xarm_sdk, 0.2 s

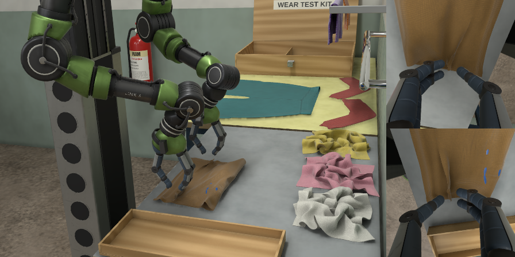R 198 -139 852, 9 1 -100, 100 0 9, 22, tips 0 -20 145, 12 19 147, -12 19 147. L 218 103 852, 9 0 -100, -100 1 -9, 22, tips 0 20 146, 12 -19 146, -12 -19 147. Base. Camera 628 -1185 1405, -32 89 -34, 95 32 -5
right.set_servo_cartesian([198.2, -138.9, 852.0, 174.9, -0.4, 89.9])
right.set_gripper_position(150)
right.move_thumb(0.0, -20.2, 145.3)
right.move_index(11.5, 19.0, 146.5)
right.move_middle(-11.5, 19.3, 146.9)
left.set_servo_cartesian([217.6, 103.2, 852.4, -175.0, 0.1, -90.3])
left.set_gripper_position(149)
left.move_thumb(0.0, 20.0, 145.7)
left.move_index(11.5, -19.1, 146.4)
left.move_middle(-11.5, -19.3, 146.8)
base.move(0.0, 0.0, 0.0)

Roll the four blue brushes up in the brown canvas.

right.set_servo_cartesian([197.3, -139.2, 852.3, 175.2, -0.4, 89.9])
right.set_gripper_position(155)
right.move_thumb(0.0, -20.9, 145.5)
right.move_index(11.5, 19.8, 146.8)
right.move_middle(-11.5, 20.3, 146.9)
left.set_servo_cartesian([215.2, 103.2, 852.4, -175.3, 0.1, -90.3])
left.set_gripper_position(158)
left.move_thumb(0.0, 20.6, 145.0)
left.move_index(11.5, -20.1, 146.3)
left.move_middle(-11.5, -20.3, 146.7)
base.move(0.2, 0.0, 0.0)
